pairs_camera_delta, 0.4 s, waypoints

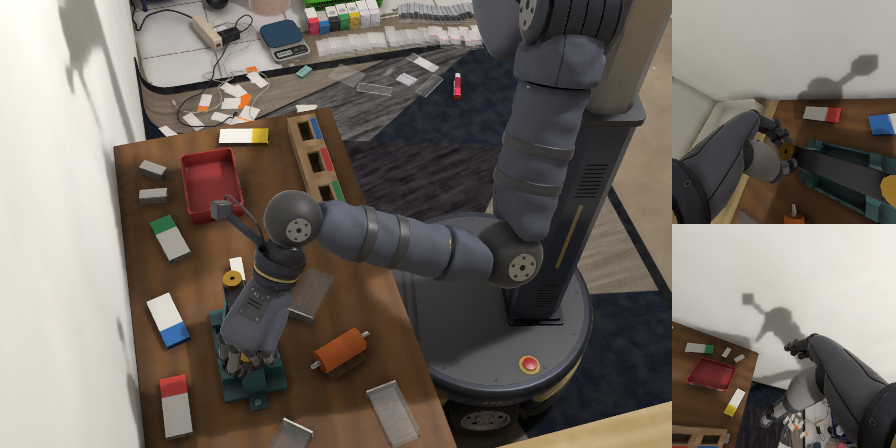R -189 -386 1102, 1 62 79, -100 1 0, 96, tips 15 -12 123, 21 106 124, 4 106 125, -13 107 122, -28 104 102. L -120 178 1032, 0 61 79, 52 -68 52, 21, tips 16 -29 125, 24 -65 125, 6 -64 126, -9 -40 59, -21 -41 53. Camera 1029, -1 -62 -79

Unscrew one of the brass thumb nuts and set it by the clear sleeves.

R: position x=+0 y=+0 z=+0 | L: position x=-1 y=-2 z=-3 rotation rx=-0.5 ry=-23.3 rz=-31.0 grip=-15 thumb thumb_x=+0 thumb_y=-14 thumb_z=-4 index index_x=-1 index_y=+5 index_z=-1 middle middle_x=+0 middle_y=+7 middle_z=-3 ring ring_x=-1 ring_y=-2 ring_z=-2 little little_x=+0 little_y=-1 little_z=-2
